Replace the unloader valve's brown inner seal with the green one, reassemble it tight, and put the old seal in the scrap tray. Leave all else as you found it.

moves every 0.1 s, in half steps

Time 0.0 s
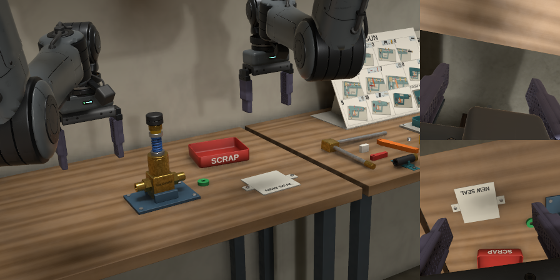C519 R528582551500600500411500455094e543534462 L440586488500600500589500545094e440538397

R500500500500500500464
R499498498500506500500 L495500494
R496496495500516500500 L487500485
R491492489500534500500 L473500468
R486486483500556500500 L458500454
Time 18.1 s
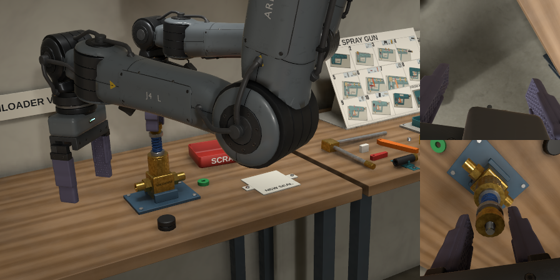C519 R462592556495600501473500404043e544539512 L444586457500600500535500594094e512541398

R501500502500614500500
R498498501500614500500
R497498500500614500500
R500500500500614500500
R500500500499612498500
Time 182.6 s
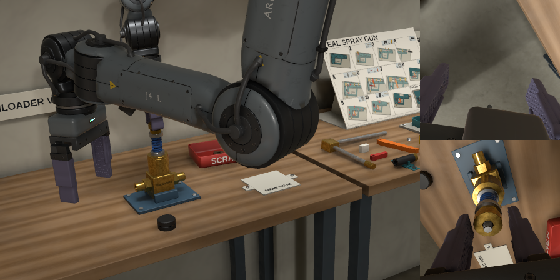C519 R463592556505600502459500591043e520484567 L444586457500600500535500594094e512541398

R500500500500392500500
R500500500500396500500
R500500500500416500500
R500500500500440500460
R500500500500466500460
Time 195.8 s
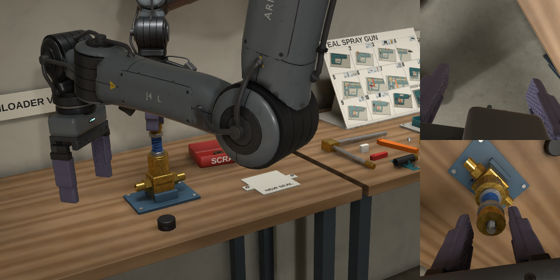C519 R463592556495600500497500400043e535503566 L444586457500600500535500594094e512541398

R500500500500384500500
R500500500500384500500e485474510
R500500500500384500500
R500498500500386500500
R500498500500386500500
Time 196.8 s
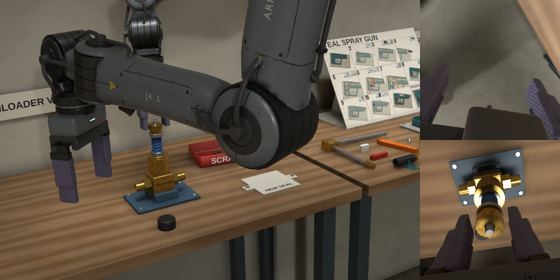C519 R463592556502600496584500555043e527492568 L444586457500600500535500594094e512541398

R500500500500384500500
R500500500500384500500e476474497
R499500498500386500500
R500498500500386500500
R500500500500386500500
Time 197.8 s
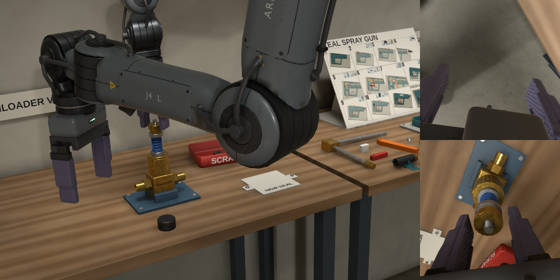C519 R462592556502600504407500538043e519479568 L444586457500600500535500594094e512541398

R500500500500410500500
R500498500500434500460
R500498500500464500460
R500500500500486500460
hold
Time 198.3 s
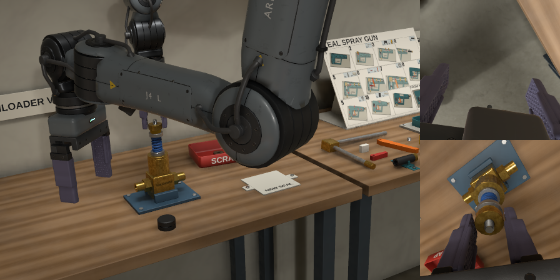C519 R463592556500600505400500496031e518476568 L444586457500600500535500594094e512541398

R500500500500500500466
hold
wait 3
R500500500500524500500
R500500500500552500500
R498500501500580500500
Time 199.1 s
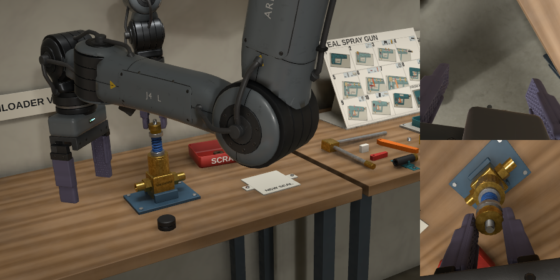C519 R463592556501600505401500515031e518477568 L444586457500600500535500594094e512541398

R498500501500600500500
R498500501500610500500
R498500501500612500500
R498500501500612500500
R497500503500612500500e506518498
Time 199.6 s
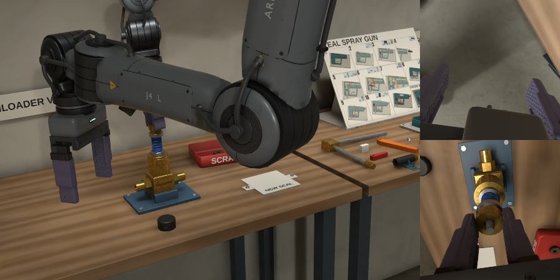C519 R463592556505600502460500591031e520484567 L444586457500600500535500594094e512541398

R497500503501614502500
R497500503501614502500
R495500504501614502500
R495500504501614502500
R497500505501612502500
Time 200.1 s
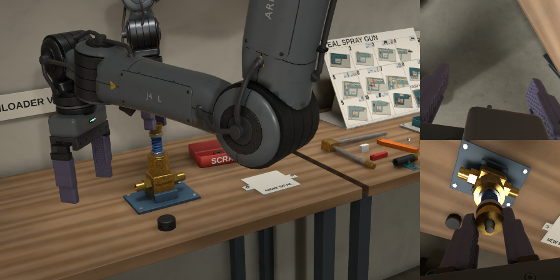C519 R463592556504600497561500579031e524489567 L444586457500600500535500594094e512541398

R497500505501612502500
R497500505501614502500
R498500507500614500500
R498500507500614500500
R500500506502612499500e518514503
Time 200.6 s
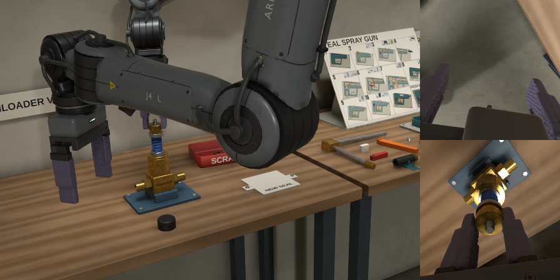C519 R462592556499600494599500485031e530495568 L444586457500600500535500594094e512541398

R500500506502612499500
R501500507502614499500
R502500506502614499500
R502500506502614499500
R502500506502614499500
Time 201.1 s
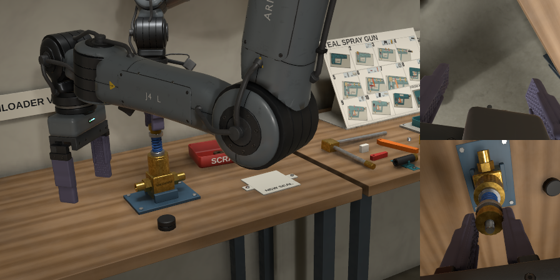C519 R462592556495600498535500407031e534500567 L444585457500600500535500594094e512541398

R503500503500612500500
R503500503500600500500
R503500503500586500500
R503500503500574500500
R503500503500564500500
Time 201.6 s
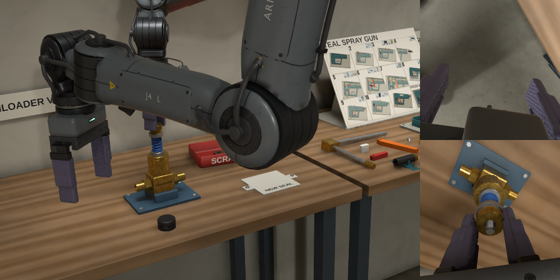C519 R463592556495600502452500412032e536505565 L444585457500600500535500594094e512541398

R500500503500558500500e495504494
R500500503500552500500
R501500502500544500500
R503500500502536499500
R501500502500522500500
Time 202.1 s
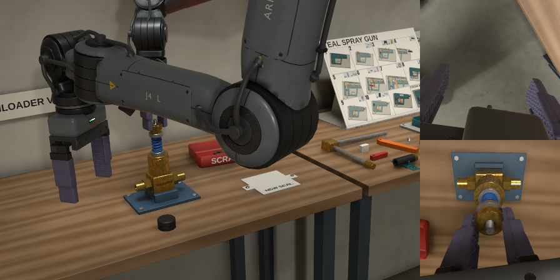C519 R462592556497600504419500441030e535507563 L444586457500600500535500594094e512541398

hold
hold
R501500502500504500518
hold
hold
hold
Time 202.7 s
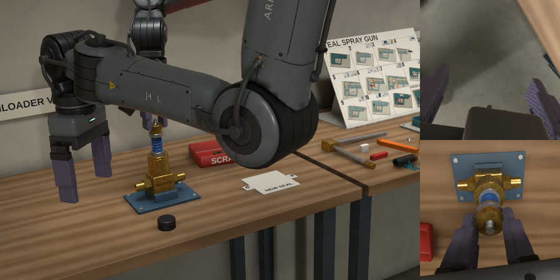C519 R463592556497600504418500443037e535507563 L444586457500600500535500594094e512541398

hold
hold
hold
hold
R500488500
R499472498e494482511
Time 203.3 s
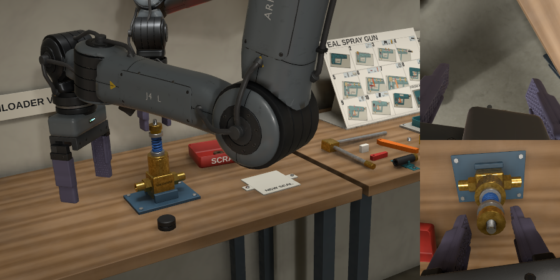C519 R463591556497600504417500444048e535507563 L444586457500600500535500594094e512541398

R499458498e492470518
R501454492500498500500e493468519
R505468469499494498500e491472513
R508486445497488497500e485476507
R512502419496482495500e477480501
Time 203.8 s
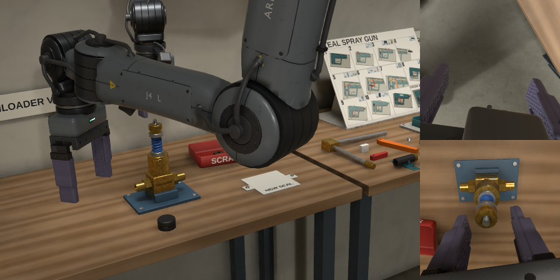C519 R463583550497600503420500440048e533499567 L444586457500600500535500594094e512541398

R514514400495478497510e469482495
R514540406495476497500e467492486
R513566423497476497500e471512475
R508590442499476498500
R506604458499478498500
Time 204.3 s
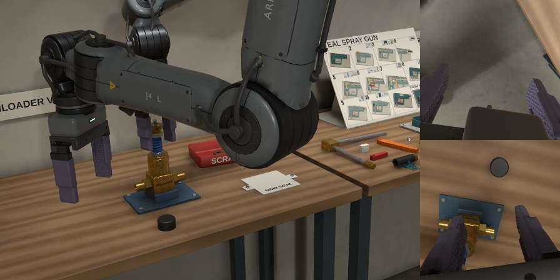C519 R467596527500600500435500424058e525500562 L444586457500600500535500594094e512541398

R507610465500480500500
R505608466498480501500
R503598473498484501500
R503586482501488502500
R501562489501492502500
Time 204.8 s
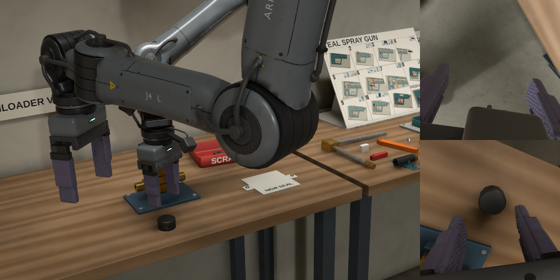C519 R468624520500600500448500415058e522513548 L444586457500600500535500594094e512541398

R502538496
R500516503
hold
hold
hold
R500506500
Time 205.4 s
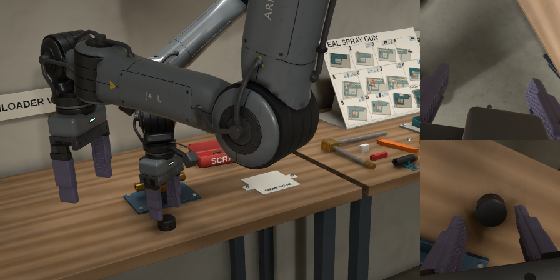C519 R468629519500600500449500414058e522515546 L444586457500600500535500594094e512541398

R500516497
R500526497
R502530499
R500526500
R499520498500502500460
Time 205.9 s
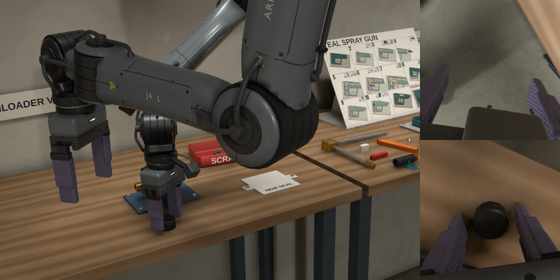C519 R468636519500600500449500414058e521517541 L444586457500600500535500594094e512541398

R499510498500502500460
R500502500500500500460
R501500502500498500500
R500500500500498500460
R500500500500500500490
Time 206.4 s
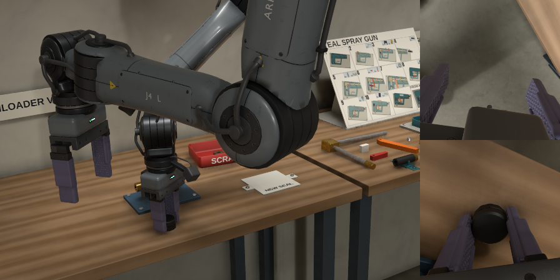C519 R468637519500600500449500414039e520518539 L444586457500600500535500594094e512541398

R500500500500500500490
R500500500500500500490
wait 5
R500488500
R501472502
R499448508500502500500
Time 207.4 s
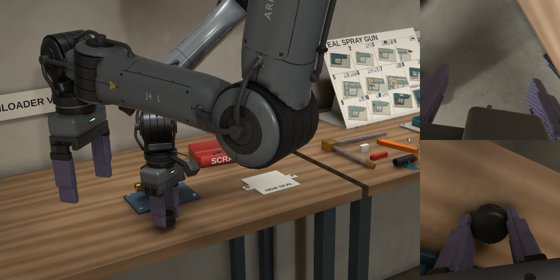C519 R468633519500600500449500414039e521517542 L444586457500600500535500594094e512541398

R498428513500504500500e509468550
R494414521500508500500e510462555
R495406528500512500500e513462552
R498404531499512498500e513460549
R496404532499512498500
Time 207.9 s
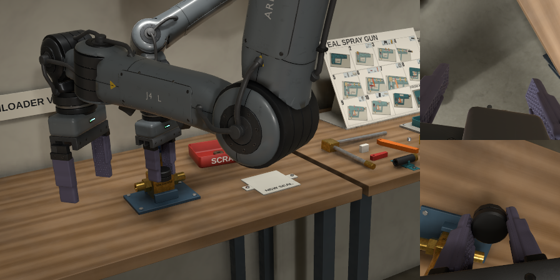C519 R467608525500600500442500419039e525507557 L444586457500600500535500594094e512541398

R495404531500514500500
R495404534502514499500
R494414545500514497500
R490426559499514498500e503450534
R487450577500514500500e505446533
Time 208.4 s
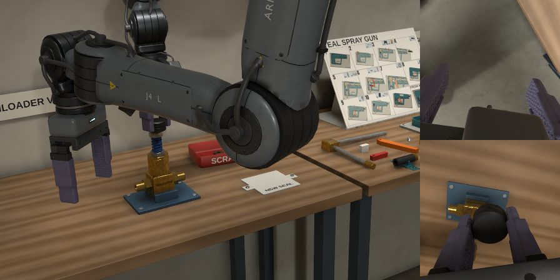C519 R465585538500600500431500427039e528496567 L444586457500600500535500594094e512541398

R486474588500512500500e508462525
R490492583500512500500
R492500567500508500500
R493508543500504500500
R496514520
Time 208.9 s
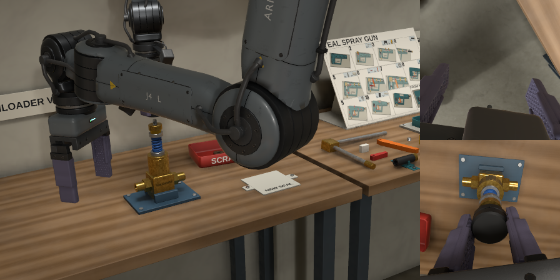C519 R463584556500600500426500433039e529490571 L444586457500600500535500594094e512541398

R498512504
R500504500
hold
R500500500500502500500
hold
hold
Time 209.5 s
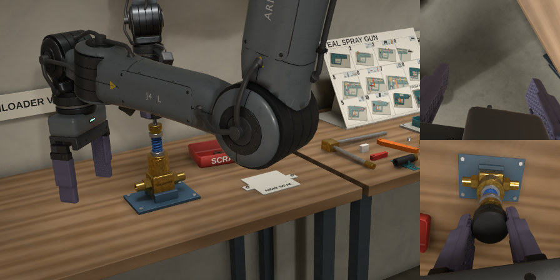C519 R463585556500600500425500433039e529491570 L444586457500600500535500594094e512541398

R500506500
R500512500
R502516499
R502516499
R504518499
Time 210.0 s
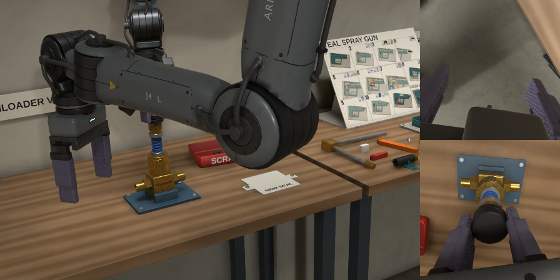C519 R463588556500600500425500433039e529492569 L444586457500600500535500594094e512541398

R507518499
R510524496
R513530497
hold
hold
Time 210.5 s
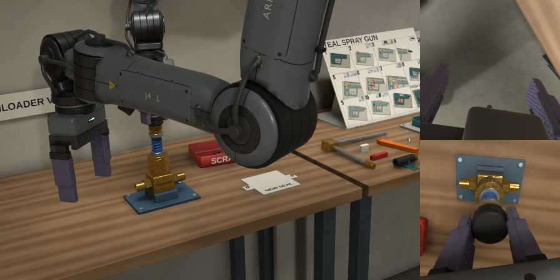C519 R463589556499600500425499433039e530492569 L443585457500600500535500594094e512541398

R510520496
R506512498
R503504500
R500498500
R498496501
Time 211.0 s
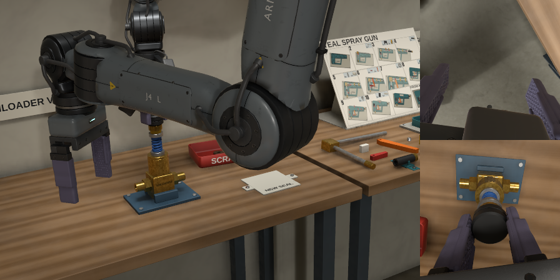C519 R463589556499600500425499433039e530492569 L444586457500600500535500594094e512541398

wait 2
R500498500
R500498500502502499519
R500500500
R500500500502500499500
R500500500502498499500
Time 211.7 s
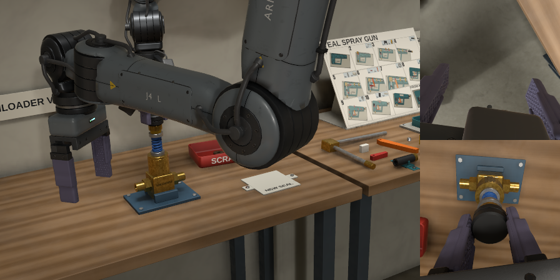C519 R463589556499600500425499434039e529492569 L444585457500600500535500594094e512541398

hold
hold
hold
hold
hold
R500490500
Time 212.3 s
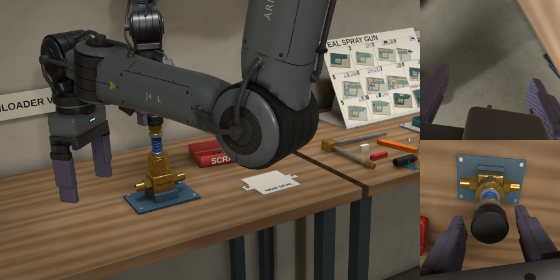C519 R463589556500600500426500433058e529492569 L444586457500600500535500594094e512541398

R500476500
R503462500
R507454496500500500536
R524462488e516476518
R544476478e527470525
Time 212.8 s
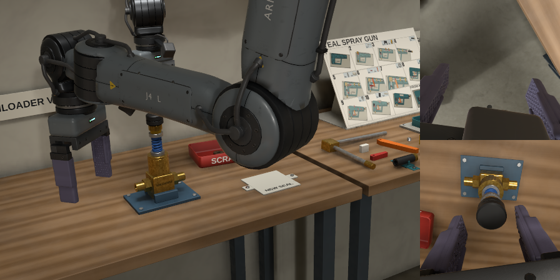C519 R465579555500600500426500433058e532488572 L444585457500600500535500594094e512541398

R562484468e541478526
R572484461e549490523
R572484461e545486522
R566486467e535478520
R546490476e525482513
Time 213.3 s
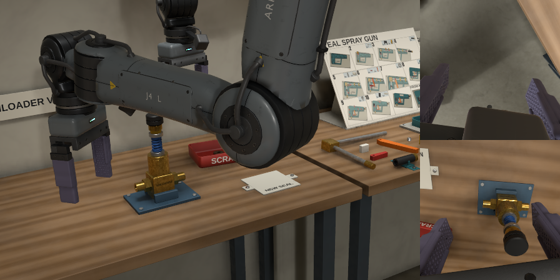C519 R483575545500600501426500433094e543483579 L444586457500600500535500594094e512541398

R527494485
R512498492
hold
R500500500
R500500500
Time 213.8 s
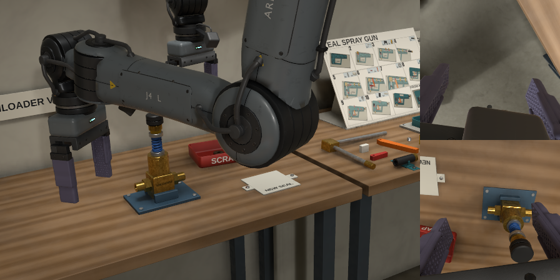C519 R487574543500600500426500433094e545482580 L444586457500600500535500594094e512541398

hold
hold
hold
hold
hold
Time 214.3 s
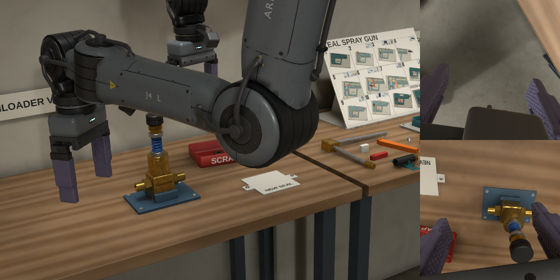C519 R487574543500600500426500433094e545482580 L444586457500600500535500594094e512541398

done
